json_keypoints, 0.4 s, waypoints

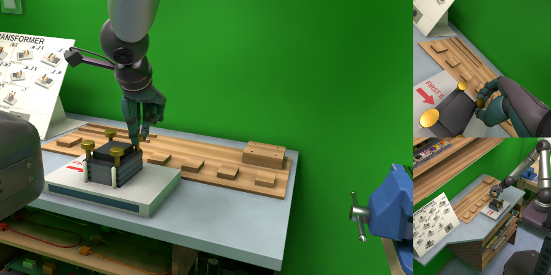R 487 2 107, 0 1 -100, 97 23 1, 17, tips 14 31 123, 23 63 125, 6 62 124, -10 42 57, -22 41 51. Base. Camera -102 -341 361, 89 29 -34, 33 -94 6
{"arm": {"points": [486.9, 0.9, 227.2, 469.5, -2.2, 107.1, 505.3, 6.1, 107.4], "thumb": [14.1, 30.9, 123.4], "index": [23.4, 62.7, 124.8], "middle": [5.7, 62.5, 124.4], "ring": [-10.3, 41.8, 56.6], "little": [-21.8, 41.3, 51.0]}, "base": [0.0, 0.0, 0.000]}

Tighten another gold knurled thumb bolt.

{"arm": {"points": [486.9, 2.5, 227.5, 480.2, 10.3, 107.4, 495.6, -5.5, 107.6], "thumb": [18.2, 51.0, 116.3], "index": [21.9, 53.5, 121.7], "middle": [5.7, 54.4, 120.5], "ring": [-10.2, 42.7, 55.7], "little": [-21.4, 41.4, 50.7]}, "base": [0.2, 0.0, 0.000]}
